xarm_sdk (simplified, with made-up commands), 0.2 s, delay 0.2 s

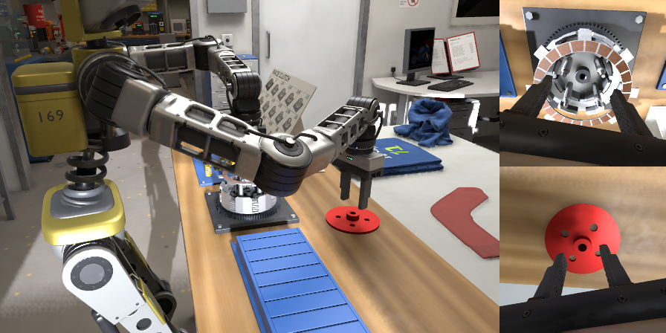R 529 -274 57, 0 0 -100, -13 99 0, 46. L 332 -114 103, 0 0 -100, 38 93 0, 81. Base. Camera -13 -915 468, 37 85 -37, 91 -41 -2
right.set_servo_cartesian([529.2, -273.8, 56.9, 180.0, 0.1, -172.7])
right.set_gripper_position(356)
left.set_servo_cartesian([331.6, -113.5, 103.1, 179.9, 0.3, 157.9])
left.set_gripper_position(625)
base.move(0.0, 0.0, 0.0)

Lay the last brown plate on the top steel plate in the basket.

right.set_servo_cartesian([529.2, -273.8, 56.7, 180.0, 0.1, -172.7])
left.set_servo_cartesian([331.9, -113.3, 69.9, 180.0, 0.2, 157.9])
left.set_gripper_position(638)
base.move(-0.1, 0.0, 0.0)
